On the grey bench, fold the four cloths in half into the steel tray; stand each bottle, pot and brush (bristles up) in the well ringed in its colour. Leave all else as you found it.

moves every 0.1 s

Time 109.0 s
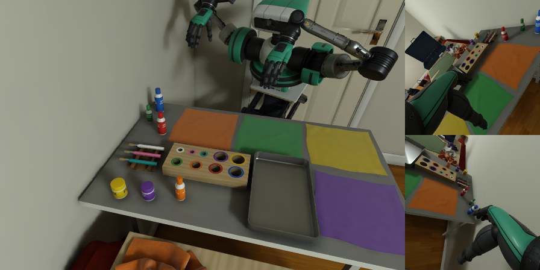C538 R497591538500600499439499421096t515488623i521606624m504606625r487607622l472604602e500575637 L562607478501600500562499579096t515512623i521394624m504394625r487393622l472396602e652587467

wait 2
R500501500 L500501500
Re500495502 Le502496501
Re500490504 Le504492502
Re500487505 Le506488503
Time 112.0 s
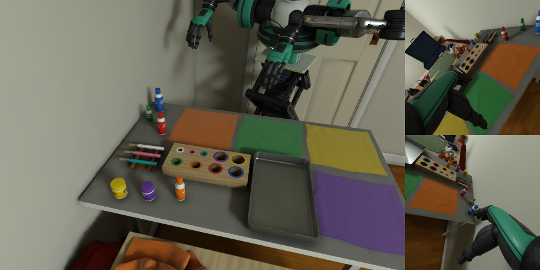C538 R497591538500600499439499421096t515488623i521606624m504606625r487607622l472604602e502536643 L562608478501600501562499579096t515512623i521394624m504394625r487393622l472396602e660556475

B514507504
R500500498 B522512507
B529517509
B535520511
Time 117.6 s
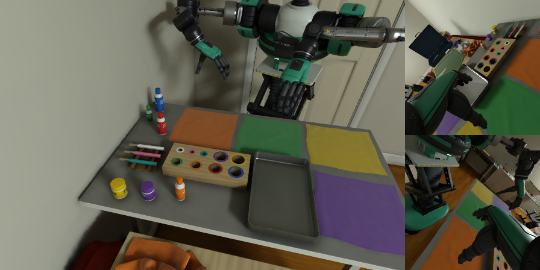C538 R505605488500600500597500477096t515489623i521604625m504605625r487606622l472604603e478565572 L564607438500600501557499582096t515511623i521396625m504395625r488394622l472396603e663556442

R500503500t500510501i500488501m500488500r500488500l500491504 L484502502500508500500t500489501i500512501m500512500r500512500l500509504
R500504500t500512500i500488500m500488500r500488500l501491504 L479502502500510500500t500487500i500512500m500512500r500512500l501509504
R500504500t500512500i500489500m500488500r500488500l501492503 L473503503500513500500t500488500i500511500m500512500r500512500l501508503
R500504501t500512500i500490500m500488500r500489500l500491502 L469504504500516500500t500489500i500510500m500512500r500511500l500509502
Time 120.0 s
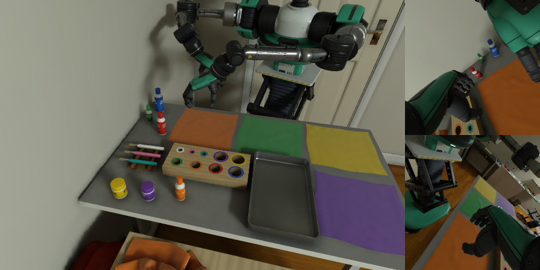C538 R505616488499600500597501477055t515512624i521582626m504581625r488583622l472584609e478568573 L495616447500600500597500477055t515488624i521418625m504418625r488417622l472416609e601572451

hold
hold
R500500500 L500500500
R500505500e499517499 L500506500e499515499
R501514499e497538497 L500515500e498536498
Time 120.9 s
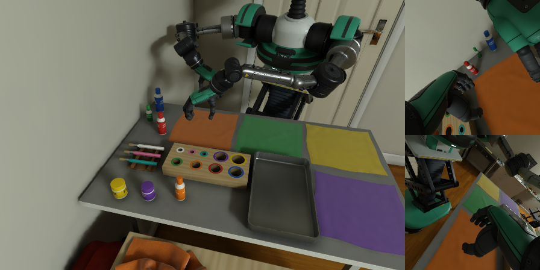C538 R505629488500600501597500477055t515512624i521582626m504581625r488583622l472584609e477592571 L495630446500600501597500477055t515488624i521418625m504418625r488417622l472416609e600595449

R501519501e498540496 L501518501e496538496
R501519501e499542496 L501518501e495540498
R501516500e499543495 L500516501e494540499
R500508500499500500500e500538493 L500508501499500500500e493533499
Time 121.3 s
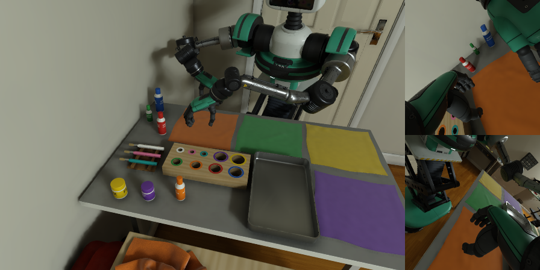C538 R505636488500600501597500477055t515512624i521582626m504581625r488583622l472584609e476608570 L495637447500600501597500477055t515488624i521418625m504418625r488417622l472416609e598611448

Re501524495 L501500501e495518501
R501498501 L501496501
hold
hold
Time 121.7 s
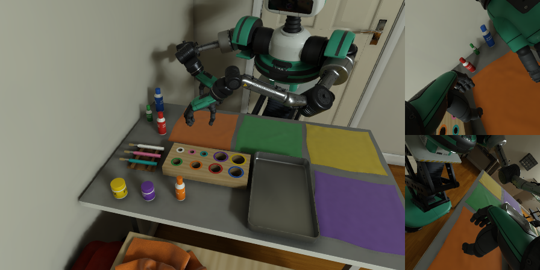C538 R505636489500600500597500477055t515512624i521582626m504581625r488583622l472584609e476614568 L496636447500600500597500477055t515488624i521418625m504418625r488417622l472416609e597615448

hold
R499506499 L499507499
R499511500 L499512499
R500517500 L499519499
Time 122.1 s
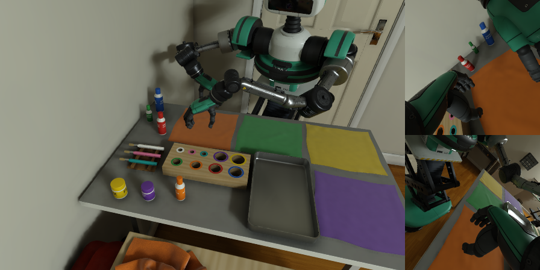C538 R505639488500600500597500477055t515512624i521582626m504581625r488583622l472584609e477615569 L495639447500600500597500477055t515488624i521418625m504418625r488417622l472416609e597616449

R500522500 L498523499
R499525500 L497526498
R498524500 L497526498
R499519500 L498521499
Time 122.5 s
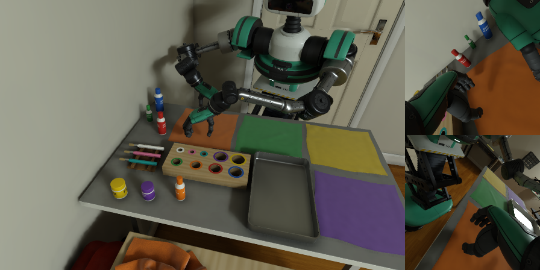C538 R504649488500600500597500477055t515512624i521582626m504581625r488583622l472584609e478617571 L494650446500600500597500477055t515488624i521418625m504418625r488417622l472416609e597620450

R499514500 L499516500
R500508501
L500503500
hold
L501500500
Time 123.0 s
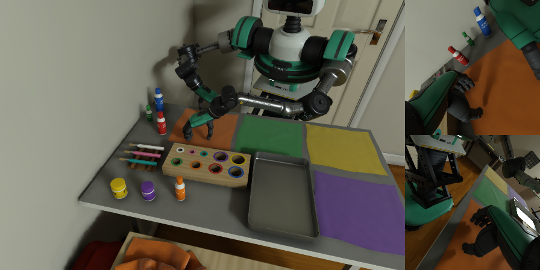C538 R504652488500600500597500477055t515512624i521582626m504581625r488583622l472584609e478618571 L494653446500600500597500477055t515488624i521418625m504418625r488417622l472416609e597622451

hold
R500501500 L501501500
R500502500 L500502500
R500503500 L500503500
R500503500 L500503500
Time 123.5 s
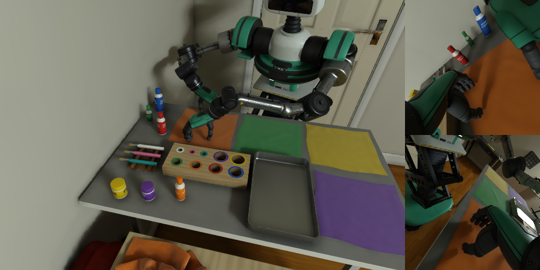C538 R504652488500600500597500477055t515512624i521582626m504581625r488583622l472584609e478619571 L494653446500600500597500477055t515488624i521418625m504418625r488417622l472416609e598622451

R501503500 L500504500
R501503500 L500503500
R500503500 L500503501m500501500
R500504500 L501504500
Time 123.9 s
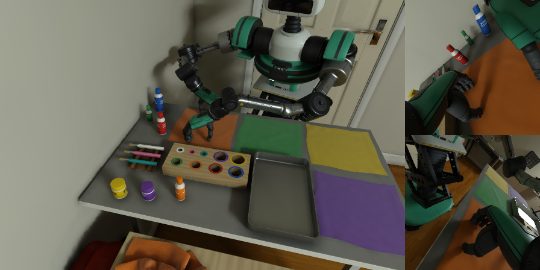C538 R504654488500600500597500477055t515512624i521582626m504581625r488583622l472584609e478619571 L494654446500600500597500477055t515488624i521419625m504418625r488417622l472416609e598623451

R500504500
L500503500
Lt500501500
L500504500
R499503500
Rt500501500 Li501499500m500500501
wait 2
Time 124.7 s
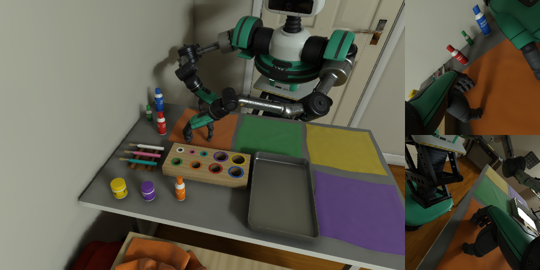C538 R504654488500600500597500477055t515512624i521582625m504581625r488583622l472584609e478619571 L494654446499600500597501477055t515488624i521418625m504418625r488417622l472416609e598623451

Rt500506500i500495500m500496500r500495500l500494500 Lt500495500i500505500m500505500r500505500l500506500
R500503500500500500500 L501503500500500500500
Rm500496500r500495500l500495500 Lr500505500l500505500
Rt500501500i500495500m500496500r500495500l500494500 L501504499t500495500i500505500m500505500r500505500l500506500
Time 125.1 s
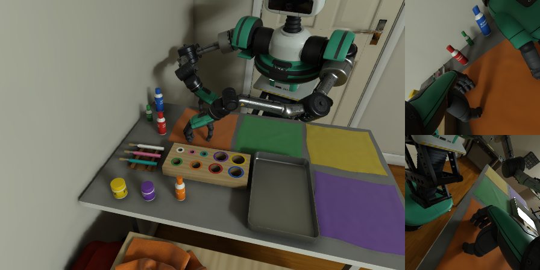C538 R504654488500600500597499477051t515513624i521580626m504577625r488577622l472578609e478619572 L494654446499600500597501477049t515486624i521422625m504421625r488423622l472422609e598623451

Ri500495500m500496501r500495500l500494500 Li500505500m500505500r500505500l500506500
Rm500496501r500495500l500495500 Li500505500r500505500l500505500
Rt500501500i500495500m500495500r500495500l500495500 Lt500495500i500505500m500505500r500505500l500505500
Ri500494500m500495500r500495500l500495500 L500503499i500506500m500505500r500505500l500505500
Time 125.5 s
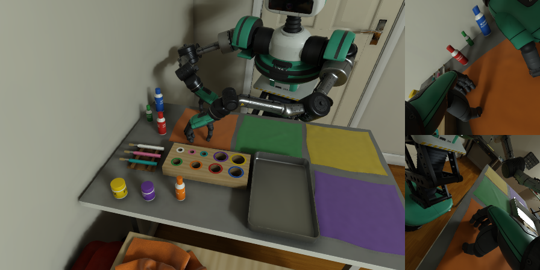C538 R505654488501600499597499477049t515512624i521577626m504574626r488571622l472571609e478619572 L494654446499600500597501477045t514485625i521425626m504425625r488429622l472429609e598623451

Ri500494500m500494500r500495500l500495500 Lt500494500m500505500r500505500l500505500
Ri500494500m500499500r500495500l500495500 L500504499t501494500i500507500m500506500r500505500l500505500
Ri500494500r500495500l500495500 Lt500495500i500507500m500506500r500505500l500505500
Ri500493500r500495500l500495500 Lt500494500i500503499m500506500r500505500l500505500
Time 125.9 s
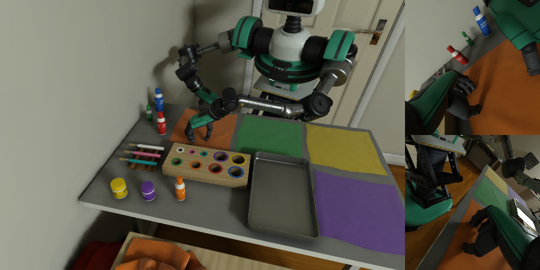C538 R505653488501600499597499477046t515512624i521573626m504574626r488565622l472565609e478619572 L494654446498600500597502477036t515480625i521427626m504430626r488435622l472435609e598623451

Rr500495500l500495500 Lt500494500m500506500r500505500l500505500
Rt500511499i500493498m500497499r500502500l501504500 Lt500494500m500506500r500505500l500505500
Rt502527495i499484496m500492498 Lt500493500m500506500r500505500l500505500
Rt503540488i499476492m500488496r500502500l500504500 Lt500492499m500502499r500505500l500505500
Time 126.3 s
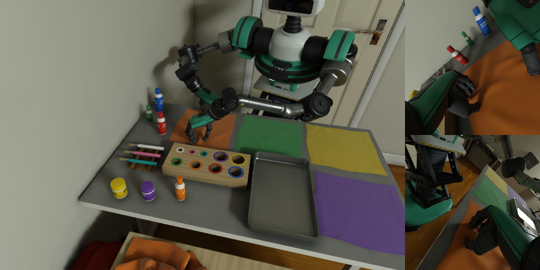C538 R505654488501600499597499477021t516530622i521564624m504568624r488565622l473567609e478619572 L494654446498600500597502477027t515474625i521430625m503434626r488442622l472442609e598623451

Rt504536486i499476492m500488496r500498500l500499500 Lt500493499r500505500l500505500
Rt503523490i500484494m500489497r500494500l500494500 Lt500497499m501502499r500503500
R500501500i500486495m500492499r500494500l500494500 Lt501484495i499507498m501506498r500494500l501492500
R499502500t502519491i499484495m500494500r500494500l500494500 Lt503470489i499515496m501510497
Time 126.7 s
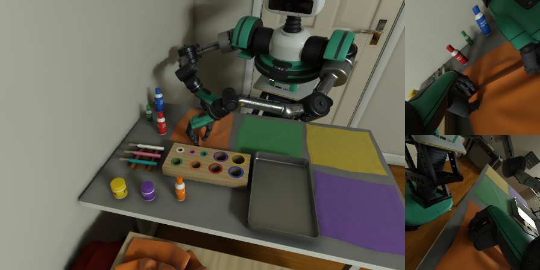C538 R504654488500600500597500477000t517544619i521557623m504556621r488560622l472562609e478619572 L494654446499600500597501477021t515470624i521431625m504436625r488444622l472444609e598623451

R500503500t502520490i498482494m500495500r500495500l500495500 Lt505462482i499520494m500511496
Rt502521489i499481493m500495499r500495500l500495500 Lt504475487m500509497r500499500l500498500
R500504499500500500500t504523488i501479492m501494499r500496500l500496500 Lt503479489i500514496m500509497r500501500l500501500
R499504499t504525487m501494498r500496500l500496500 Lt503479488m500510497r500502500l500502500
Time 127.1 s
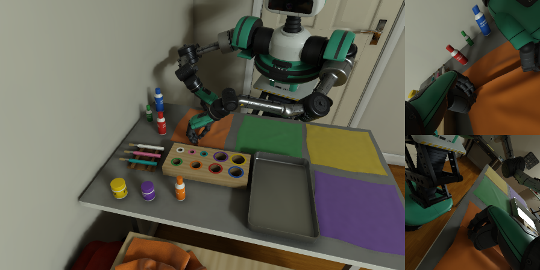C538 R505654488501600500597499477000t516543620i520555624m504552622r488553622l472555609e478619572 L494655446499600500597501477000t516452619i521438624m504441624r488440622l473438609e598623451

R499503501i498479491m501494498 L501503499t503478488i500516495m500511497r500503500l500503500
Rt504526487i500478491m500494498r500497500l500497500 L500504499t503477487i499517494m501511496r500503500l500503500
Rt504526486i499477490 Lm501511496r500503500
R500504501t504527486i497477490m500492497r500497500l500497500 Lt503476486m501511496l500502500
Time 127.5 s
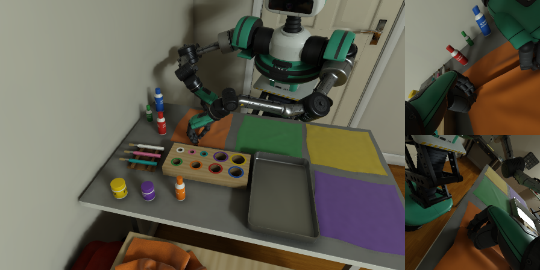C538 R504654488501600499597499477000t516543621i522554625m504552623r488550622l472552609e478619572 L494655446498600500597502477000t517452620i520438624m504442624r488443622l473441609e598624451

Rt504528485i497477490m500492497 Li500518494
Ri497476489m500492496 Lr500501500
Rt504530484i497476489m501491496r500498499l501499500 Li500518493m500512495l500501500
Ri497476489 Lt503475485i499518493r500501500
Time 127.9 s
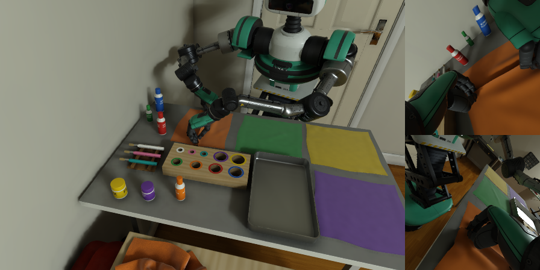C538 R505653488501600499597499477000t516542621i521553626m504550624r488548622l472550609e478619572 L494654446498600500597502477000t517453620i521439624m504442625r488444622l472442609e598623451

Rt504531483i497475488m501491496 Lr500501500l500501500
R500504500 L501504499t503474485m501512495
R500503500t504532482i497474488m500491495 L501502499l500501500
R499500501 L501500498i499519493
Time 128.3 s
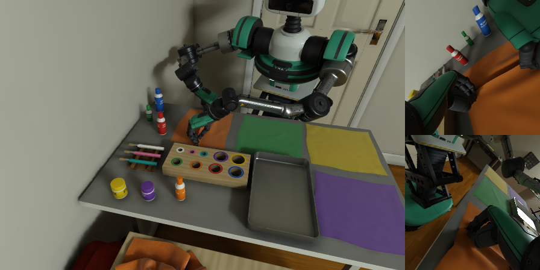C538 R505653488501600500597499477000t516542622i522553626m505550624r488547621l473549609e478619571 L494654446499600500597501477000t517452620i521438625m504442625r488445622l472443609e598623451

R499497501m500490495 L501496498r500501500
R499493500 L501492499500500499500
R500489500t505533482 L501488499i499520492m501513495l500501500
R501486500i496474487m502490495 L501486500500500499500t503473484
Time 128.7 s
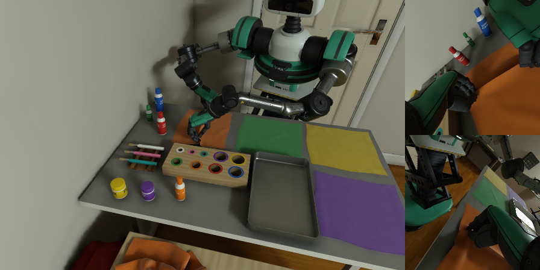C538 R504650488501600500597499477000t515543622i522553626m502550624r488547621l473549609e478619571 L494651446500600500597500477000t517453621i521439625m504443626r488446622l472444609e598622451

R501486501501500500500 L500486500r500501500
R500488500i496473487m502489495 L500487500i499520492m501513494
R500490500t505532481 L500490500l500501500
R500492500500500501500t505533481 L500492500500500499500
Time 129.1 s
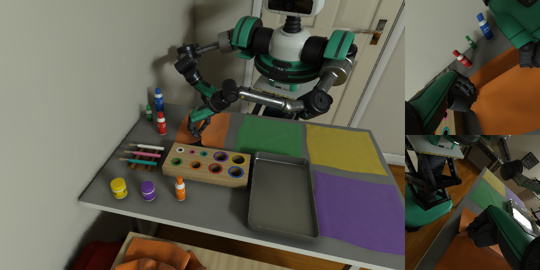C538 R504646488501600501597500477000t514543622i522551626m502549625r488547621l473549609e478618570 L494647446500600500597500477000t517453621i521439625m504444626r488447622l472445609e597620450

R501493500i496474487m503489494 L500494500t503472483
L500495500
Rt506533481
R500500501
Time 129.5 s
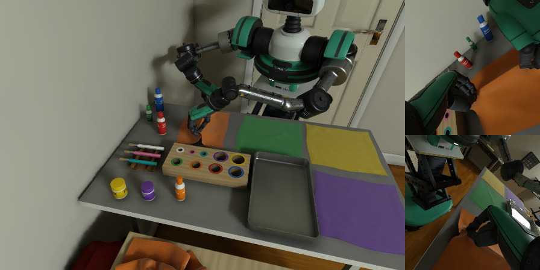C538 R504644488500600500597500477000t516544622i522551626m508550626r488547621l473549609e477617569 L494645446501600500597499477000t517453621i521439625m504444626r488447622l472445609e596618450

Li499521491
Lr500501500
hold
hold
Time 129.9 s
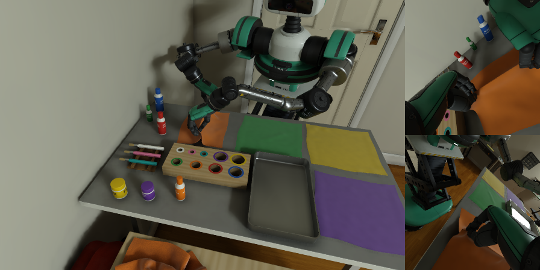C538 R504644488500600500597500477000t516544622i522551626m508550626r488547621l473549609e477617570 L494645446501600500597499477000t517453621i520439625m504444626r488448622l472445609e596618450

hold
hold
hold
hold
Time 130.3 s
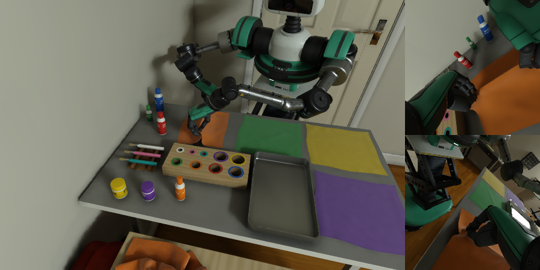C538 R504644488500600500597500477000t516544622i523551626m508550626r488547621l473549609e477617570 L494645446501600500597499477000t517453621i520439625m504444626r488448622l472445609e596618450

hold
hold
hold
hold
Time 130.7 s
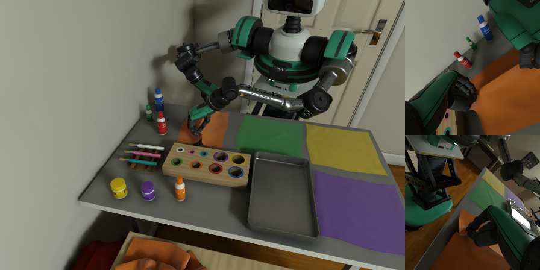C538 R504644488500600500597500477000t516544622i523551626m508551626r488547621l473549609e477617570 L494645446501600500597499477000t517453621i520439625m504444626r488448622l472445609e596618450

hold
hold
hold
hold
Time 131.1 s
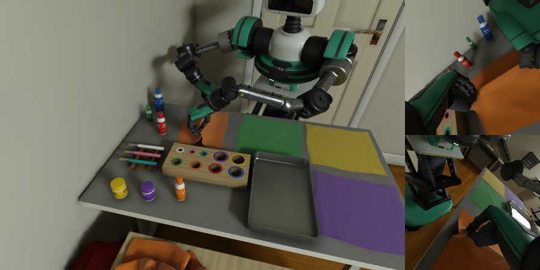C538 R504644488500600500597500477000t516544622i523551626m508551626r488547621l473549609e477617570 L494645446501600500597499477000t517453621i520439625m504444626r488448622l472445609e596618450

hold
hold
hold
hold
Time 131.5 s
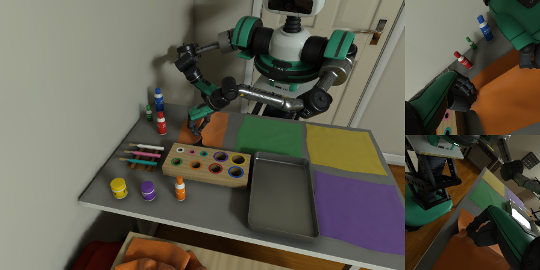C538 R504644488500600500597500477000t516544622i523551626m508551626r488547621l473549609e477617570 L494645446501600500597499477000t517453621i520439625m504444626r488448622l472445609e596618450

hold
hold
hold
hold
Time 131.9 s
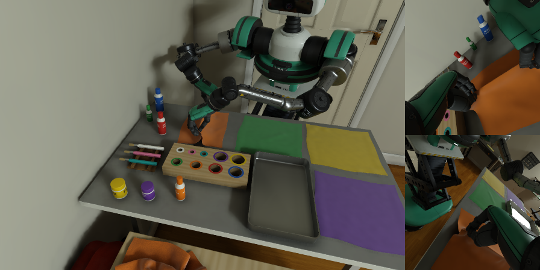C538 R504644488500600500597500477000t516545622i523552626m508551626r488547621l473549609e477617570 L494645446501600500597499477000t517453621i520439625m504444626r488448622l472445609e596618450

hold
hold
hold
R500496500 L501496499
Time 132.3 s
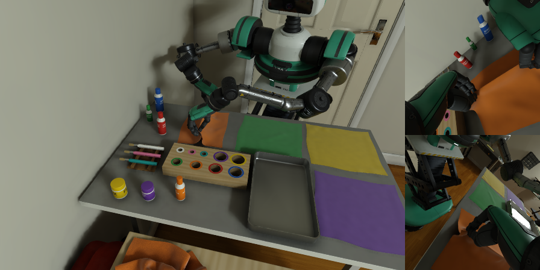C538 R504644488500600500597500477000t516545622i523552626m508551626r488547621l473549609e477617570 L494645446501600500597499477000t517453621i520439625m504444626r488448622l472445609e596618450

R500493500 L501492499
R500487500 L500487499500499501500
R500484500 L500484500
R500479500m497486492 L500479500
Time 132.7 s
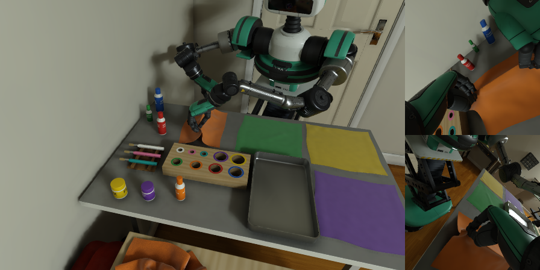C538 R504639488500600501597500477000t516545622i523552626m508552627r488547621l473549609e477616568 L494640446500600501597500477000t517453621i520439625m504444626r488448622l472445609e596617450

R500477499 L501475500
R500473499r501496498 L500473500500500501500
R500473500 L500473501
R500474500 L500473501
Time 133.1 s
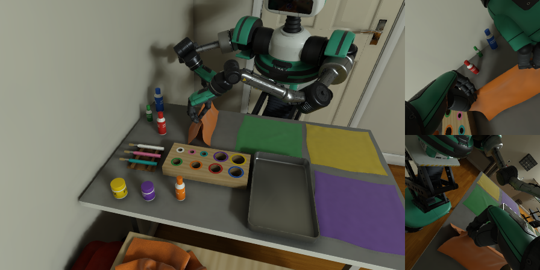C538 R504628488500600501597500477000t515545622i522552626m505551627r488543620l473549609e476614565 L494629446499600500597501477000t517453621i520439625m504444626r488448622l472445609e595612449

R500474500 L501474500
R500474499 L501474500
R500474500 L500474500e498479497
R500477500 L500476500e500477496
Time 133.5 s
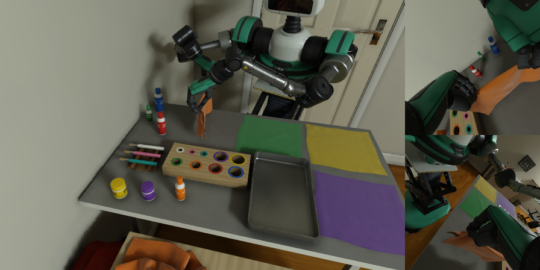C538 R504619488500600501597500477000t515545622i522552626m505551627r488543619l473549609e476611561 L494620446500600501597500477000t517453621i520439625m504444626r488448622l472445609e593606449

R500481500 L500480500e500482497
R500486500e499494496 L500486500
R500489500e499494497 L500490500
hold
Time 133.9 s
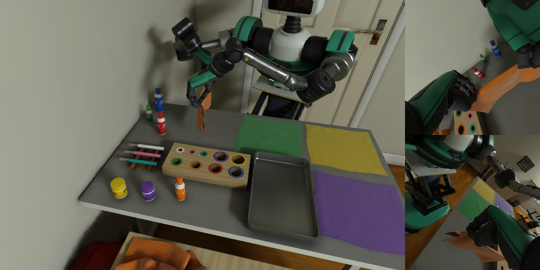C538 R504612488500600500597500477000t515545622i522552626m505551627r488543619l473549609e475608559 L494613446500600500597500477000t517453621i520439625m504444626r488448622l472445609e593600448

hold
hold
L500499500
hold
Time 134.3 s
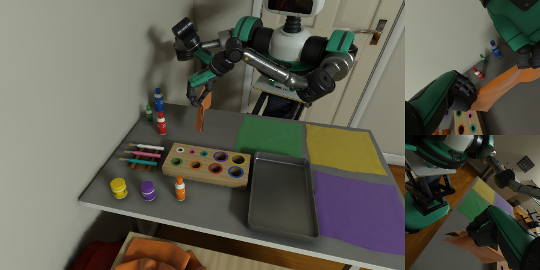C538 R504612488500600501597500477000t515545622i522552626m505551627r488543619l473549609e475608559 L494613446500600500597500477000t517453621i520439625m504444626r488448622l472445609e593600448

hold
hold
B503499503
B509499508
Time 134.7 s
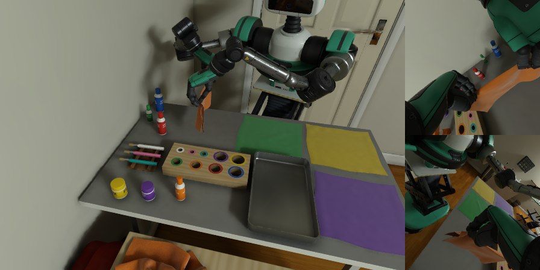C538 R504612487500600500597500478000t515545622i522552626m505551627r488543619l473549609e475608558 L495612445500600500598500478000t517453621i520439625m504444626r488448622l472445609e593600448

R500500499 B515498514
B521497518
B526496523
B531496528
